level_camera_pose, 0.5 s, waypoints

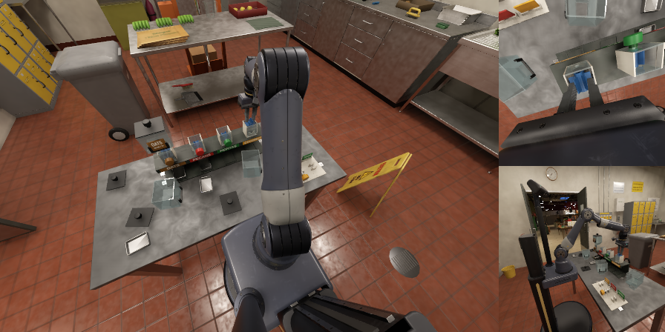R 4 529 626, -7 100 -6, -91 -9 -40, 24. Base. Head -24 56. Camera 751, 0 83 56, 100 0 0
R501632406493600494409491460024 B500500500 E500500

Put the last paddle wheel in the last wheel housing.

R501639406493600494409491460019
